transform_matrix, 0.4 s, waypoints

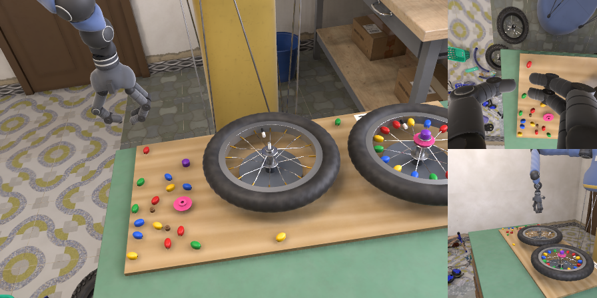R 442 -457 145, 0 -1 -100, 13 99 -1, 21, tips 0 -23 158, 15 21 160, -15 21 160. Camera 1360 -312 789, -74 9 -67, 22 97 -11
matrix: -0.992 0.129 -0.003 0.442 0.129 0.992 -0.006 -0.457 0.002 -0.007 -1.000 0.145; gripper: 0.021; thumb: 0.000 -0.023 0.158; index: 0.015 0.021 0.160; middle: -0.015 0.021 0.160

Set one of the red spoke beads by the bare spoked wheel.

matrix: -0.998 0.055 0.009 0.428 0.055 0.998 0.003 -0.430 -0.008 0.004 -1.000 0.053; gripper: 0.022
